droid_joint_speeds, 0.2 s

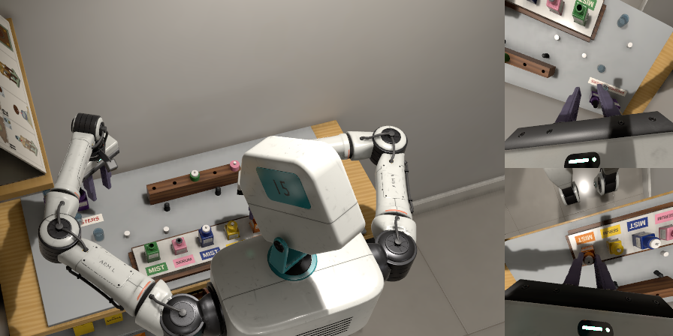R joints 89 29 -91 110 -92 88 -76, 400 -80 102, 1 0 -100, 40 92 0, 27. L joints 99 42 -98 70 -83 90 -123, 568 311 160, 0 0 -100, -50 87 0, 41. Torso joints 351. Base. Camera -544 404 1728, 54 -26 -80, -35 -94 7

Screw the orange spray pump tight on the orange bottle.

[-0.04, -0.01, 0.05, -0.02, -0.01, 0.05, 1.92, 0.87, 0.00, 0.00, 0.00, 0.00, 0.00, 0.00, 0.00, 0.68, -0.003, 0.000, 0.000, 0.00]
